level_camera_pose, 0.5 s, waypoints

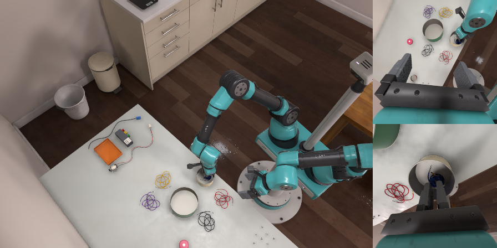R 111 1456 555, -6 99 -9, -31 7 95, 11. L 259 1161 382, -67 73 9, 41 27 87, 94. Camera 1525, 0 86 51, 100 0 0
R528864389494599491469507595011 L565790346433573509541527587094

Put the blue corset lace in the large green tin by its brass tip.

R527863389501599484416509553011
